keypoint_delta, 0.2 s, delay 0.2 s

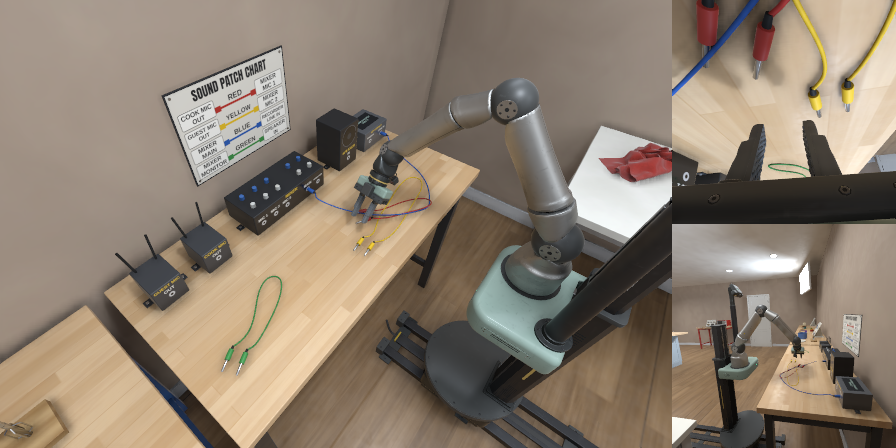R 84 808 763, -41 81 -43, 71 -1 -71, 34. Base. Camera 878, 1 74 67, 100 -1 0

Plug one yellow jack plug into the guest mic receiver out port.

R512509491514499471529500489 B500500500
